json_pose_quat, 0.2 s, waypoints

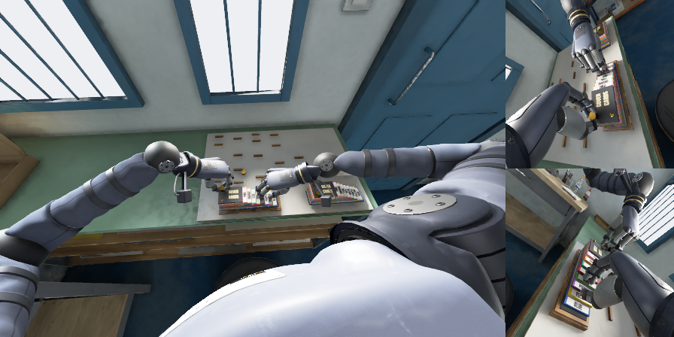R 336 -174 63, 12 32 -94, 31 89 34, 15, tips 15 32 124, 24 62 125, 6 61 125, -10 40 66, -21 39 59. L 404 -39 106, 0 1 -100, -4 100 1, 9, tips 15 -33 124, 24 -58 125, 5 -57 125, -9 -40 59, -21 -40 53. Base. Head -23 55. Camera 115 -29 597, 53 -22 -82, -39 -92 0
{"right": {"position": [0.336, -0.174, 0.063], "rotation": [0.032, 0.165, 0.971, 0.170], "gripper": 0.015, "thumb": [0.015, 0.032, 0.124], "index": [0.024, 0.062, 0.125], "middle": [0.006, 0.061, 0.125], "ring": [-0.010, 0.040, 0.066], "little": [-0.021, 0.039, 0.059]}, "left": {"position": [0.404, -0.039, 0.106], "rotation": [0.002, -0.018, 1.000, 0.003], "gripper": 0.009, "thumb": [0.015, -0.033, 0.124], "index": [0.024, -0.058, 0.125], "middle": [0.005, -0.057, 0.125], "ring": [-0.009, -0.040, 0.059], "little": [-0.021, -0.040, 0.053]}, "base": [0.000, 0.000, 0.000], "head": [-0.399, 0.958]}

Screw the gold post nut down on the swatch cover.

{"right": {"position": [0.336, -0.172, 0.059], "rotation": [0.030, 0.165, 0.972, 0.167], "gripper": 0.020, "thumb": [0.015, 0.031, 0.125], "index": [0.025, 0.065, 0.126], "middle": [0.007, 0.069, 0.128]}, "left": {"position": [0.405, -0.039, 0.105], "rotation": [-0.001, 0.203, 0.979, -0.001], "gripper": 0.000, "thumb": [0.016, -0.050, 0.118], "index": [0.022, -0.049, 0.122], "middle": [0.006, -0.050, 0.121], "ring": [-0.010, -0.040, 0.057]}}
